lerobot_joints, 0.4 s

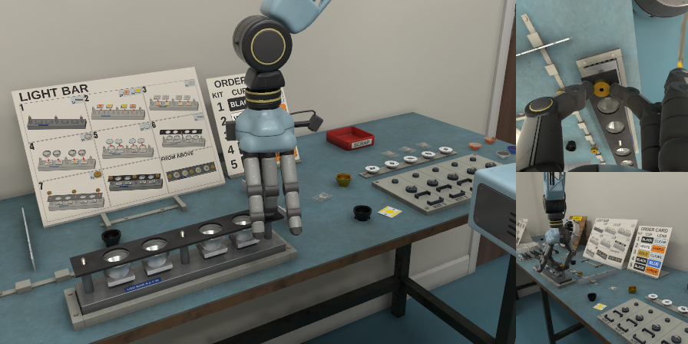R joints -5 44 49 116 -50 43 -85, 483 400 907, 0 1 -100, -98 17 1, 20, tips 0 -24 175, 30 103 173, 0 20 178, -30 98 176. Torso joints 522. Base. Camera -288 663 1308, 88 -28 -39, -32 -95 -4
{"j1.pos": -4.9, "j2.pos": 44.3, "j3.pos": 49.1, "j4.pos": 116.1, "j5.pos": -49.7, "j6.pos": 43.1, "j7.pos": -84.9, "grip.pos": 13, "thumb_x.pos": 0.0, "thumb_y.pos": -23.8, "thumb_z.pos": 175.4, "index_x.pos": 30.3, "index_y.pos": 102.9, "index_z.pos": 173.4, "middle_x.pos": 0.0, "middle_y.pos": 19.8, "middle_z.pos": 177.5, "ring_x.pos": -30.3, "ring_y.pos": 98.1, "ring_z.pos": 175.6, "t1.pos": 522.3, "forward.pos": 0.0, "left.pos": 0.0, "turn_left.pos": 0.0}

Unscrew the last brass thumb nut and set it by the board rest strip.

{"j1.pos": 0.8, "j2.pos": 49.7, "j3.pos": 57.7, "j4.pos": 116.1, "j5.pos": -57.6, "j6.pos": 49.0, "j7.pos": -123.0, "grip.pos": 3, "thumb_x.pos": 0.0, "thumb_y.pos": -12.9, "thumb_z.pos": 170.8, "index_x.pos": 30.3, "index_y.pos": 108.5, "index_z.pos": 169.4, "middle_x.pos": 0.0, "middle_y.pos": 0.1, "middle_z.pos": 169.8, "ring_x.pos": -30.3, "ring_y.pos": 98.0, "ring_z.pos": 175.6, "t1.pos": 523.0, "forward.pos": 0.0, "left.pos": 0.0, "turn_left.pos": 0.0}
